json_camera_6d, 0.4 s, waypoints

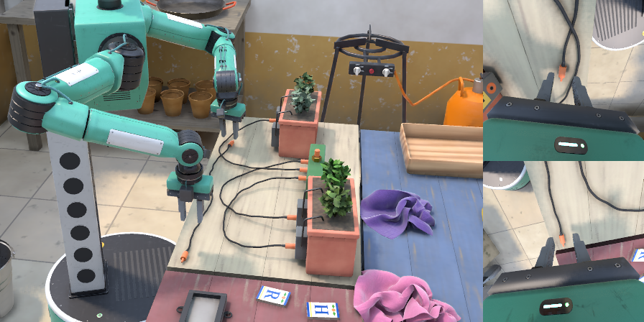R -130 145 1677, 0 85 53, 98 10 -17, 34. L -41 -93 2218, 5 80 60, -92 -20 34, 34. Base. Camera 1066, 1 -87 -50
{"right": {"position": [-0.130, 0.145, 1.677], "rotation": [0.197, -0.519, 0.832, 0.980, 0.104, -0.167], "gripper": 0.034}, "left": {"position": [-0.041, -0.093, 2.218], "rotation": [-0.392, 0.567, -0.725, -0.919, -0.201, 0.339], "gripper": 0.034}, "base": [0.000, 0.000, 0.000]}

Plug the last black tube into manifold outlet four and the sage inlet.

{"right": {"position": [-0.151, 0.206, 1.677], "rotation": [0.269, -0.481, 0.834, 0.963, 0.141, -0.229], "gripper": 0.034}, "left": {"position": [-0.040, -0.093, 2.218], "rotation": [-0.392, 0.567, -0.724, -0.919, -0.202, 0.339], "gripper": 0.034}, "base": [0.000, 0.000, 0.000]}
